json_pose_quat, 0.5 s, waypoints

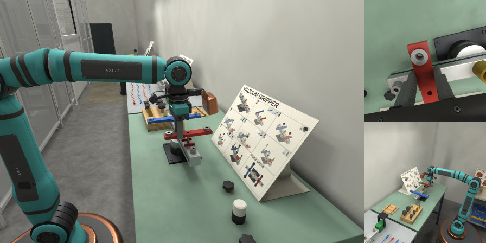R 504 -262 157, 0 0 -100, 41 91 0, 29. Camera 90 -813 513, 56 72 -41, 78 -62 -2
{"arm": {"position": [0.504, -0.262, 0.157], "rotation": [0.001, -0.210, -0.978, -0.001], "gripper": 0.029}}

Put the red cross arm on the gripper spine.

{"arm": {"position": [0.502, -0.263, 0.149], "rotation": [0.000, -0.210, -0.978, -0.001], "gripper": 0.000}}
